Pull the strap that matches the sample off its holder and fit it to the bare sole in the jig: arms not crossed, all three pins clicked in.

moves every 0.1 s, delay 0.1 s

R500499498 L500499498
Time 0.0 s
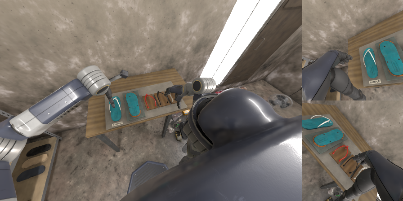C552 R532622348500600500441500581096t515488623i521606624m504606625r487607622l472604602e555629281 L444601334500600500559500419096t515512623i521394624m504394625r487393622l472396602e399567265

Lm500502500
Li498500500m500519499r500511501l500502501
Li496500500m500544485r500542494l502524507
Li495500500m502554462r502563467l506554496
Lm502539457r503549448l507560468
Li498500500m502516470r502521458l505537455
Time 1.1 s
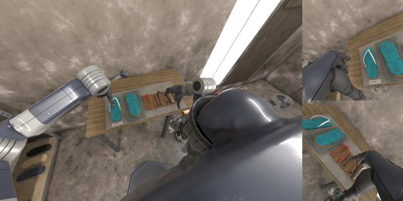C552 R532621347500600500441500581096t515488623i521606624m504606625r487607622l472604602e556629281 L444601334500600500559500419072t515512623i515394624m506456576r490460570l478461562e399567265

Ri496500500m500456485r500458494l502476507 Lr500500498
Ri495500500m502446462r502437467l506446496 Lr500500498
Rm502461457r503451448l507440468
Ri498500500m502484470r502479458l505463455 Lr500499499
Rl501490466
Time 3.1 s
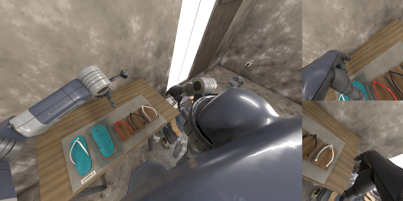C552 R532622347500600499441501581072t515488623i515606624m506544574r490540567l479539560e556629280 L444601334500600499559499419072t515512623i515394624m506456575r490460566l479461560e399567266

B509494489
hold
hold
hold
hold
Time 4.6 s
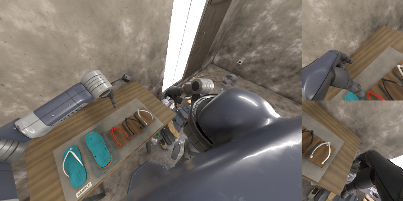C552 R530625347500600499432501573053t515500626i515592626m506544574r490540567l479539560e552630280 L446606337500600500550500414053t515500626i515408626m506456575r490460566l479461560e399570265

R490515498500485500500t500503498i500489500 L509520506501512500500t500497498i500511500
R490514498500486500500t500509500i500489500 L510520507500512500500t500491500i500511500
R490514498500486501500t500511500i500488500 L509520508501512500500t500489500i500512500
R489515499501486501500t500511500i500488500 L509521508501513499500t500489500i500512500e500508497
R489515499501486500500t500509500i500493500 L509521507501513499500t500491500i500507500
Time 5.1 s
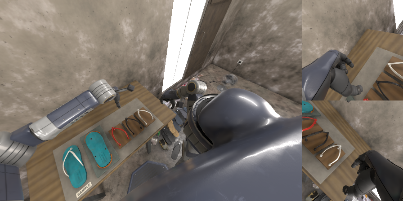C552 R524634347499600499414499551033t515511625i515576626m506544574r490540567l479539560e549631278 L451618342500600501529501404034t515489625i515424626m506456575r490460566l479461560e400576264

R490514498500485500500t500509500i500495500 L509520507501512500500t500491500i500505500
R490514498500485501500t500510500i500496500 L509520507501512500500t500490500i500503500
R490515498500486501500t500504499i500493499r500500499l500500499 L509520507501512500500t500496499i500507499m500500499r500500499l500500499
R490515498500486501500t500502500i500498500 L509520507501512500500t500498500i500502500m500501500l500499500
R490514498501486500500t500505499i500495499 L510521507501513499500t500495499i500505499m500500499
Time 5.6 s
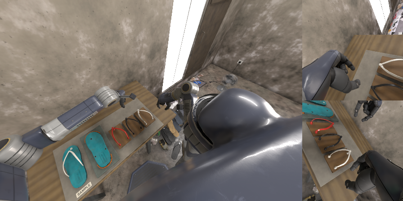C552 R517643347498600499403498523014t515525624i516565625m506544574r490540566l479539559e550631280 L457631347500600502503502400014t515475624i516435625m506456574r490460566l479461559e402582263

R490514498501486500500t501514497i501488497m500500497r500500498l500501498 L510520507501513499500t501486497i501512497m500500498r500500498l500499498e505505502
R489514499500485501500t500501500i499502500m501500500r500501500l500500501 L509520507501512500500t500499500i500498500m500500501r500500501l500501500e506504504
R489514499500485501500m500500501r500500501l500500501 L508520508501512500500i499494501m500500501r500500501l500501501e507505504
R490514498500486500500e513496510 L509520508501512500500
R490515498501486500500e513495510 L509520508501512500500
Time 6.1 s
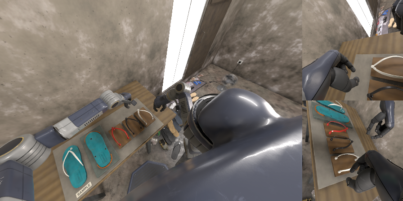C552 R512651347497600499400497495010t515528624i515565625m506544574r490540566l478539559e555629284 L462643352501600502479503402011t515472624i515436625m506457574r490460566l478461560e406585265

R491515498501486501500 L509521507501512500500
R490514498500486501500 L509520507501512499500
R489514499500486501500 L509520507501513499500
R489514499500485501500 L509520507501513500500
R489514498501485500500 L509520507501512500500
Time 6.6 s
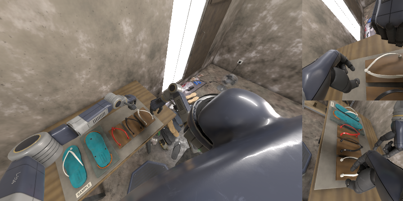C552 R507659346497600498404496471012t515527624i515566625m506544574r490540566l478539559e558627289 L467653357502600503458504409013t515473624i515434625m506456574r490460566l478461560e411588268

R490514498501487500500 L509519506501512500500
R491512498500488501500 L508517506501511500500
R493509498500491501500 L506513504501508500500
R496505499501494500500 L503508502501505500500
R498502498 L501503500501503500500
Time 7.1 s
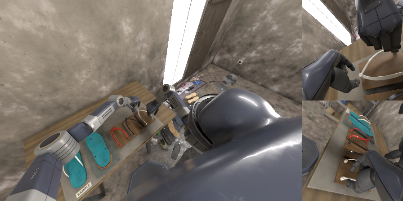C552 R502666346496600498414496449012t515527624i515566625m506544574r490540566l478539559e558625297 L471663361503600503441504419013t515473624i515434625m506456574r490460566l478461560e422593271

R499500498500499500500
hold
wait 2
L500499498
R500499498
R500498497
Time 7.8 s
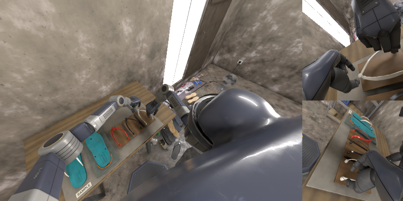C552 R501667346496600498416496446012t515527624i515566625m506544574r490540566l478539559e558625298 L472664361503600504439505421013t515473624i515434625m506456574r490460566l478461560e423594271

hold
hold
hold
R500506499t500503500i500498500 L500504499
R500512499t501511498i502491498m500500498r500500498l501500499 L501510499500500501500
R501518499t500504499i500497499m500500499r500500499l501500500 L502515499
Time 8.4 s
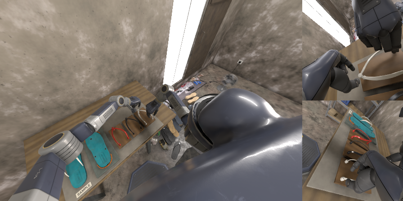C552 R501668346496600498416496447012t515528624i515565625m506544574r490540566l478539559e558625297 L472665361503600504439505421013t515473624i515434625m506456574r490460566l478461560e424594271

R501520500t500511497i501490497m500500498r500500498l500500499 L502516499t500495500i500503500
R501517499t500501500i499500500m500500501r500500501l500500501 L501512498t500495499i500503499l501500499
R500511499t501508498i501493498m500500499r500501498l500500499 L500505498t501488497i502511497m500500498r500500498l501499498
R499507498t500492502i499507502m500500502r500500501l500500501 L500501499t500499500i500501500m500500501r500500499l500499500
R499505498t500492502i499507502m500500501 Lt501492498i501507498m500500499r500500499l500500499
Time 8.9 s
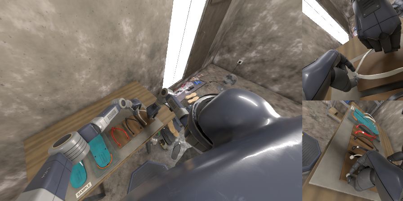C552 R501677346496600498416496447000t515537623i516558623m506544573r490540565l479539559e557625297 L472672361502600504439504421005t515467623i516439624m506457574r490460566l479461559e428597271

Rt500491502i499508502 Lt501484495i502515495m500500497r500500497l500500497
Rt499495502i499503501 Lt502479492i503520492l501500497
Ri500499500 Lm500500497r500500497
Rt499495502 Lm500500497r500500497l501499498
Ri500499500 Lm500500497l500500498
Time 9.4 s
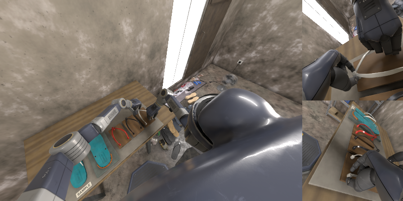C552 R501678346497600498416496446007t516532624i515565626m506544574r490540566l478539560e557626297 L472672362502600504439504421001t515465623i516441624m506456570r490460562l479461556e429597272

Rt499494501 Lm500500497r500500497l500500498
Rt498494501 L500498498t502481493m500500497r500499497l500500498
R501503500 Lt502482494i503517494m500500497l500499498
Rt498493501 Lt502483494i503516494m500500497r500499498l500499498
L500498499t501485495i502515495m500499498r500499499
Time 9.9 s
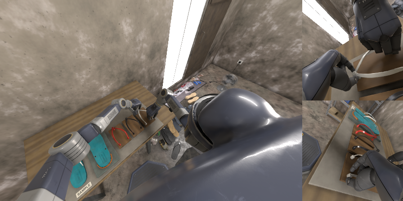C552 R501678346497600498416496446006t516532625i515564626m506544574r490540566l478539560e557626297 L472672362502600504439504421001t515464623i516441624m507456565r490459558l479460552e429597272

Lt501489497i502512497m500499498l500499499
Rt498492501 Lt500492498i501509498r499499499
R500502499t497492501 Lt500495499i501506499r499499499
R500501499 Lt500495499i501505499m500500501r500499500l500500501
R501500500t499501500i500496499 Lt500496499i500504499m500500503r500500502l501501502
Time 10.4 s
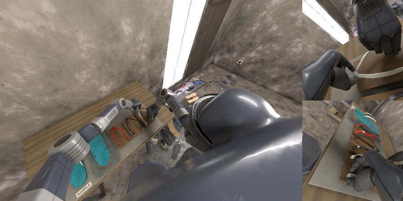C552 R501678346497600498416496446008t515531624i515564626m506544574r490540566l478539560e557626297 L472672362502600504439504421003t515466624i516441625m507455563r490458556l478458551e428597272

Rt501510498i502489497m500500498r500500498l501500498 Li500503499m500501504r500501503l501501503
Rt502520494i503482494m500500497r500500497l501500497 Lt500497499m500501504r500501504l501501503
Rt503524491i504480491m500500497r500500497 Li500503499m500501504
Rm500500497r500500497l501500497 Li500502500m500500503r500500503l500501502
Ri502482493m500500497r500500497 Lt500496499i500504499m500500503l500501502
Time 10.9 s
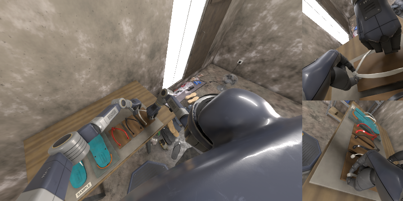C552 R502678346497600498416496447002t515533624i517557624m506544571r490540563l479539557e557625297 L472672361502600504439504421003t515466624i516440625m507457568r490459561l479460555e428597271

Rt502521492i500484494m500500497r500500497l501500498 Lt500492498i501508497m500499500r500501500l501500500
Rt502522491i500484493m500500497r500500497l500500498 Lt500493499i501507498m500500498r500500498l500499498
Rt503524491i502483493m500500497l500500498 Lt500495499i501505499
Rm500500497r500501498l500501498 Lt501491498i502509498
Rt504524490m500500497 Lt502484494i503516494m500500499r500499499
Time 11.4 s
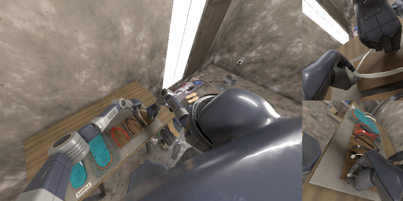C552 R502678346497600498416496446001t515533624i516555624m506544566r491540559l479539553e557626297 L472672361502600504439504421002t515465624i516440626m507456568r490459560l478460554e428597271

Rr499501498l500501499 Lt502475490i504524489m500499498r500499498l501500499
Li504525489m500500497r500499497l501499498
Rm500501499r500501499l500501499 Lm500500497
Lt502476490m500500497r500499498l500499498
Lm500499498
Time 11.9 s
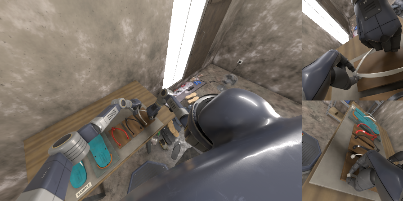C552 R502678346497600498416496446002t515533624i516555624m507545563r490541557l479541552e557626297 L472672361502600504439504421000t515464624i516441625m507456565r490458557l479459552e428597271

Ri503483492r499502499l500501499
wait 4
L500499497
Le499497502
hold
L499499498
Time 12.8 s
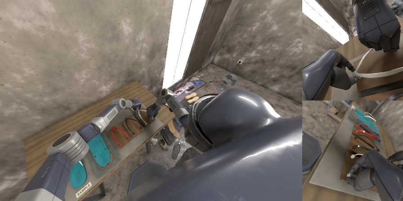C552 R502678346497600498416496446002t515533624i516555624m507545563r490543556l478542551e557626296 L472672361502600504439504421001t515464624i516441626m507455563r490457556l478458551e428596272

hold
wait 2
R499498498 L500498498
R499497498 L500497498
R500494498 L500495498
R500491498 L499492498
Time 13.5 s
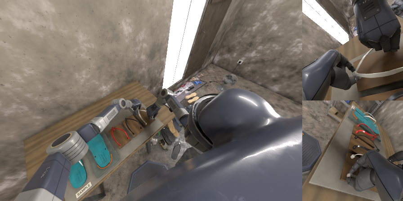C552 R501678346497600498416496446002t515533624i516555624m507545563r490543556l478542551e557626296 L472672361502600504439504421001t515464624i516441626m507455563r490457556l478458551e427596271

R500489499 L500489498
R500487499 L501487498
R503488501e506495508 L502490498
R506495507 L503499499
R507498511 L505503501
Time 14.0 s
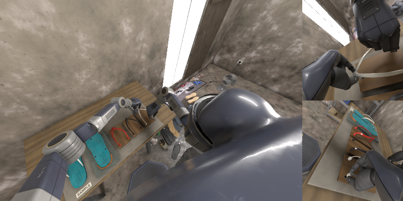C552 R502673347496600498416496446001t515535623i516556624m507545563r490543556l478542551e558625298 L473668361502600504439505421001t515464624i516442625m507455563r490457556l478458551e425595272

R505498511 L505504501t502480492i503520491r499500499
R503498506 L503503500t502487496i502513495m500500499l500500499
R501498501 Lt502490497i502510497
Rt503521492 L500499497
hold
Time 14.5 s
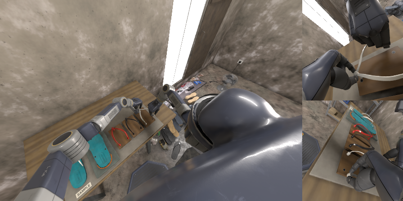C552 R504672351496600498416496447001t515535623i516556624m507545563r490543556l478542551e560623301 L474670362502600504439504421001t515464624i516442626m507455562r490457556l478458551e428595272

Li502511496
hold
Lt501491497i501509496m500500501r500500501l500500501
Lt501499499i500501499m500500502r500501504
Lt501509500i499492500m499501507r500502509l501502505
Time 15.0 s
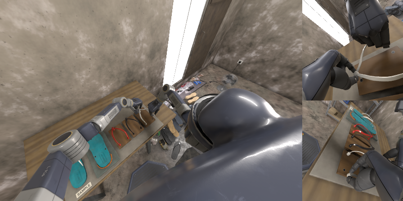C552 R504672351496600498416496447001t515535624i516556624m507545563r490543556l478542551e560623302 L474670362502600504439504421001t514464624i516442625m507455563r490457556l478458551e428595272

Lt501512500i499489500m499501510r500501506l501503507
Lt500511500i499489500l501502506
Lt500505500i499494500m500500505r500500502l500500504
Li500498500l500500502
Lr500500502
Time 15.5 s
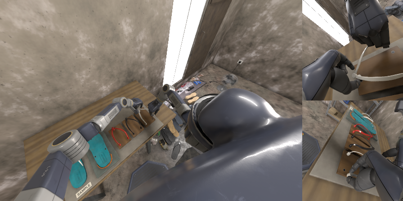C552 R504672351496600498416496447001t515535623i516556624m507545563r490543556l478542551e560623302 L475670362502600504439504421019t515476624i515430625m506456574r490459565l478461559e428595272

Li500501500r500501501
Lr500501501
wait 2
L500498498
L500496498
L499491498
L498483498
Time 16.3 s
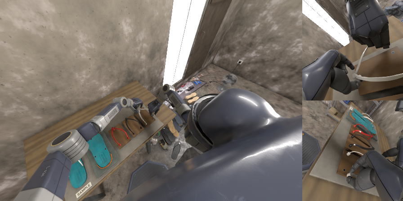C552 R504672351496600498416496447001t515535623i516556624m507545563r490543556l478542551e560623302 L474668362502600504439504421018t515476624i515430625m506456574r490460566l478461559e427595272

L500478495
L504477487
L510482476e478491495
L515490466t501494499i501506499m500500499r500500499l501500499
L519499459t500498500i500502500m500500501r501500500l501500500
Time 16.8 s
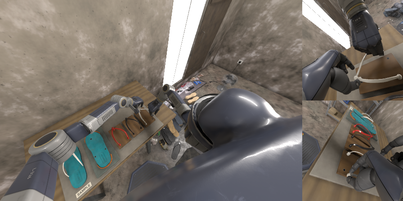C552 R504672351496600498416496447001t515535623i516556624m507545563r490543556l478542551e560623301 L477659355502600504439504421018t515476624i515430625m506456574r490460566l478461559e419591271

L520506457t500495499i500504499m499500500
L519511461t501488497i501512497m500500497r500499498l500499498e493509490
L516515470t500501500i499500500m501500500r499500500l500500501
L512515480t500494499i500506499m500500499r499500499l500500499
L507512488t499507502i499494502m500500502r500500501l500500501
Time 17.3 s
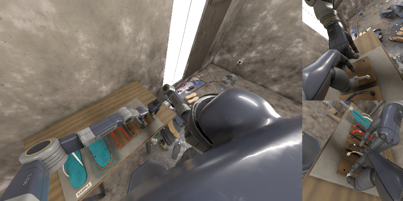C552 R504672351496600498416496447001t515535623i516556624m507545563r490543556l478542551e560623302 L488664336502600504439504421007t516469623i516438624m507457573r490460565l479461559e413595264

L504507494t500496499i501504499m499500500r500500499l500500499
Ri503481491 L502503497t499505501i499495501m500500502r500500501l500500501
L500500498m500500501
hold
Rt506515494i493484492 Lt500502501
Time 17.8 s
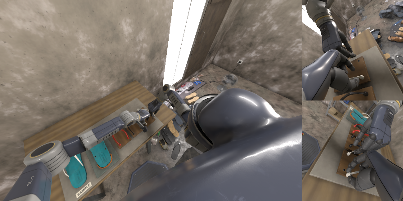C552 R504672351496600498416496447000t511539622i528553623m507545563r490543556l478542551e560623302 L489667334502600504439504421012t515472624i515434625m506457574r490460566l478461559e414597263

Rt505508498i490495498m500500499
Rt506505499i493495498
Rt506509498
hold
hold
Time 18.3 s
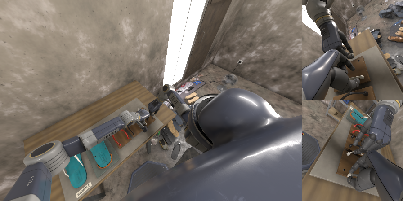C552 R504672351496600498416496447001t513535624i516557625m507545562r490543556l478542551e560623302 L489667334502600504439504421013t515473624i515434625m506457574r490460566l478461560e414597263

L500505499t500498500
L500512500t501492498i501506499m500500499r500500499l501500499
L500517500t500497500i500502500m500499500r500500501l501500500
L500520499t501494499i501505499m500500499r500500499
L500517499t501487496i502512496m500500497r500500497l500500498
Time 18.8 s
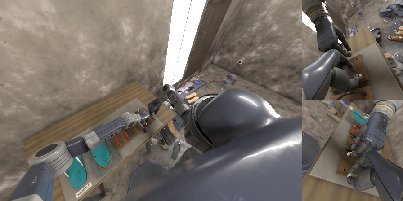C552 R504672351496600498416496447001t513535624i516557625m507545562r490543556l478542551e560623302 L489673335502600504439504421007t515468624i515437625m506456574r490460566l479461559e415599263

L500511499t500498500i500502500m500500501r501500500l499500500e504501502
L500506499t500498500i500502500m500500499r500500499l500500499
L500506499t499508502i498492502m500500502r500500502l500500501
Lt500507502i499493502
Lt500507502i499494502
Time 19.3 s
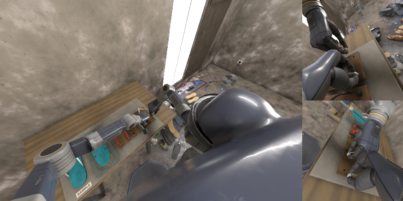C552 R504672351496600498416496447001t513535624i516557625m507545562r490543556l478542551e560623302 L489678335502600504439504421004t515467624i515438625m506456573r490460565l478461559e418601263

Lt500507501i500499500
Li500502499
Lt500506501
L499500497
Lt500500501i500503500
L500499498t500496499
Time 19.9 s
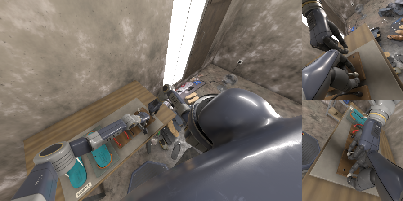C552 R504672351496600498416496447001t513535624i516557625m507545562r490543556l478542551e559623302 L489678335502600503439504421011t515472625i515437625m506456574r490460566l478461559e418600263

Lt501486496i502510497m500500498r500500498l501500499
Lt502478493i503518493m500500497r500500497l501500497
Lt503476491i504520491m500500497r500500497
L500498499500500499500i503517493m500500497r500500497l501500497
Lt502477491i502517493m500500497r500500497
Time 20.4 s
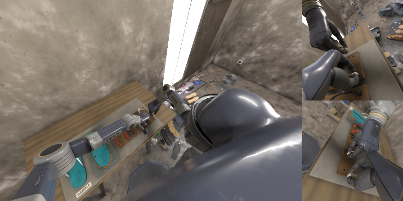C552 R504672351496600498416496447001t513535624i516557625m507545562r490543556l478542551e560623302 L489678335502600503439504421002t516467624i519444624m507456571r490460563l479461556e418601263

Lm500500497r500500497l500500498
Lt502478492i502515494m500500497r500500497l500500498
Lt503477491i503516493m500500497l500499498
Lm500500497r500499498l500499498
hold
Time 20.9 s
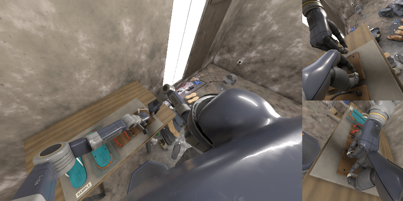C552 R504672351496600498416496447001t513535624i516557625m507545562r490543556l478542551e560623302 L489678335503600503439504421002t515467624i516444624m507456566r491460559l479460553e417601263

Lt503476491m500500497r499499498l500499499
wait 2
Lm500499499r500498499l500499499
hold
L500498499
L500497499
L500494499
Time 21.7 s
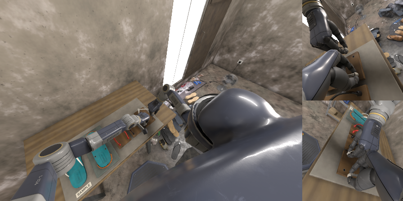C552 R504672351496600498416496447001t513535624i516557625m507545562r490543556l478542551e560623302 L489678335503600503439504421002t515467624i517444624m507455562r490457556l478458551e417601263

L500492499t503477491i503519492
L501490499
L501488499i501521490
L500491498t507479492i497521490
Rt501510497i501491497 L499496498
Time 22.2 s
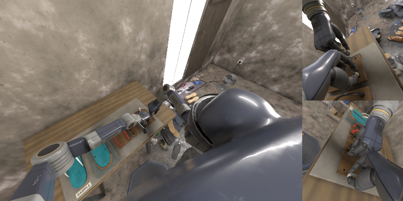C552 R504672351496600498416496447001t513535624i516557625m507545562r490543556l478542551e560623302 L489674335503600504439505421000t510462623i523445625m507455562r490457556l478458551e416600263

Lt513480493i501520491
hold
R500499499
Lt504477491
hold
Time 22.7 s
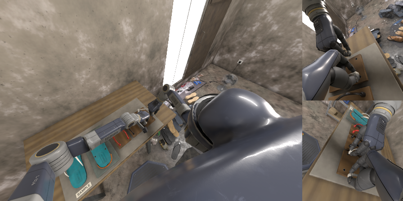C552 R504672351496600498416496447001t512535624i516557625m507545562r490543556l478542551e560623302 L489673335503600503439504421000t520464624i516443625m507455562r490457556l478458551e416599263

L500499498t498479491i504521490
Lt498481492i504519492
L500498499t498483493i503517493
L500497499t498483494
Lt503485495
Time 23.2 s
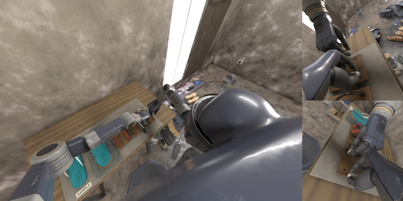C552 R504672351496600498416496447001t512535624i516557625m507545562r490543556l478542551e560623302 L489673335503600503439504421000t516464624i522443625m507455562r490457556l478458551e416599263

L499499498t505485495i501515494
hold
hold
Lt501485495
hold
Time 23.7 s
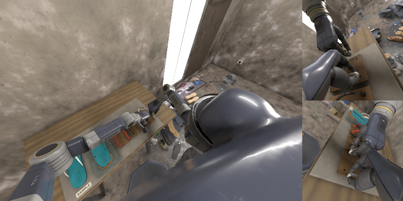C552 R504672351496600498416496447001t512535624i516557625m507545562r490543556l478542551e560623302 L489672335503600503439504421001t517465624i516443625m507455562r490457556l478458551e416599263

hold
R500493499 L499492499
R499484499 L497484500
R497473499 L494473501e490486503
R495465498500501500500 L492464500e486481503
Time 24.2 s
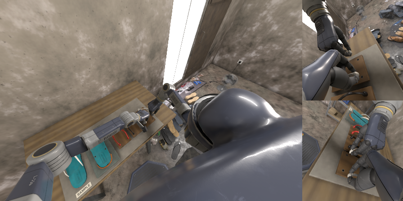C552 R504669351496600498416496446001t512535624i516557625m507545562r490543556l478542551e560622302 L488669335503600503439504421001t517465624i516443625m507455562r490457556l478458551e414598263

R490461496 L486459498
R483460492 L481460494t500486495
R475464488 L474464489
R468472484 L467471484e471485482
R461483480t503511497i502490497 L461483480e470488475
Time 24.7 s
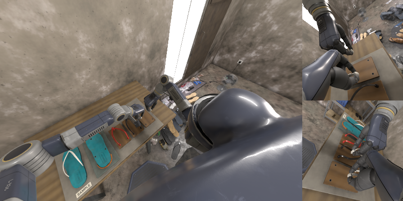C552 R495648348497600498415496447001t512535624i516557625m507545562r490543556l478542551e558621308 L478648333503600504439505421001t517465624i516443625m507455562r490457556l478458551e400587257

R458492477 L458493477e471494467
R456498476 L457498476e474496463
R456499475i501490496 L456499475e476496461
R456499475500500501500t503512496i501488495 L456500475e479495460
R456499475t503514495i502486494 L456500476t499486496
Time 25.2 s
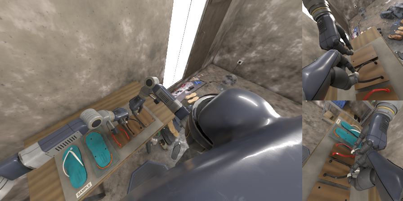C552 R472645335497600498415496447001t513535624i516557625m507545562r490543556l478542551e550621311 L454644320503600504439505421001t517465624i516443625m507455562r490457556l478458551e386584236

R456499476t503515495 L455499476
R456500476t504518494i503484494e479494514 L455499475
R456500475t504520492i503482492 L456500475
R456500476t504522491i503479491 L457500476e495495463
R456499476 L457500476
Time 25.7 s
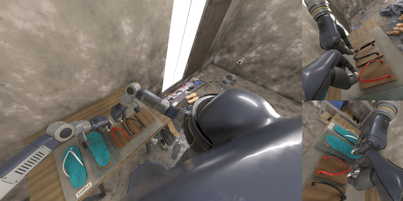C552 R447645322497600498415496447000t513536624i516557625m507545562r490543556l478542551e537618318 L430645307503600504439505421001t515465625i516443625m507455562r490457556l478458551e381583213

R457499477i503479490 L456500476
R459501477t507519492 L458501477
R461503477t511518493 L461503477e504501475
R467507479t514520493i503481491 L467508479e504501480
R475512482 L474512481
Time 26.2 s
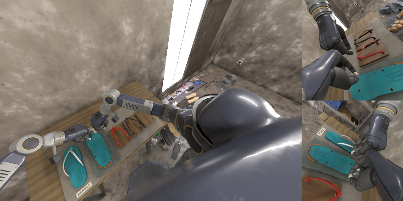C552 R426645310497600498415496447000t507536623i516555624m507545562r490543556l478542551e523614321 L409645295503600504439505421001t515465625i516443625m507455562r490457556l478458551e383584198

R484516487 L484515485
R492516491t507524491i504482492 L492516490
R501515491 L501516491
R508515491t503523491i500480491 L508514490
R512514488t506512495i491486493 L512514488
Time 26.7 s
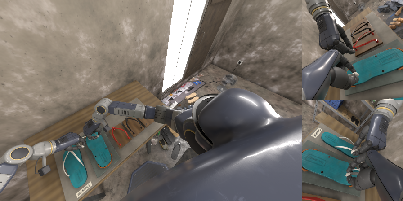C552 R418654302496600498415496447000t512541622i529553624m507545562r490543556l478542551e518616317 L401655287503600504439505421001t515465625i516443625m507455562r490457556l478458551e388589190

R514514485t505503499i491495498e513509492 L514514486500500501500e506504490
R514515485 L514515486e506504491
R514517489t504510497 L514516488e507507493
R514517492t502510497 L514517492e506509496
R513515496 L514515496e505508499
